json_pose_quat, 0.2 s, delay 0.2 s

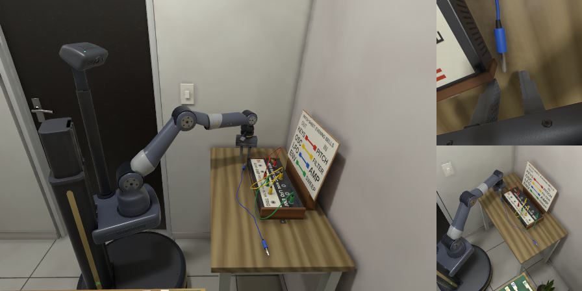R 653 -30 47, -2 -2 -100, -87 49 1, 27. Base. Camera 19 -983 696, 39 80 -46, 90 -43 3
{"arm": {"position": [0.653, -0.030, 0.047], "rotation": [0.016, 0.506, -0.863, 0.004], "gripper": 0.027}, "base": [0.000, 0.000, 0.000]}

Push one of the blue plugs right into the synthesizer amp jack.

{"arm": {"position": [0.653, -0.031, 0.015], "rotation": [0.020, 0.523, -0.852, 0.005]}}
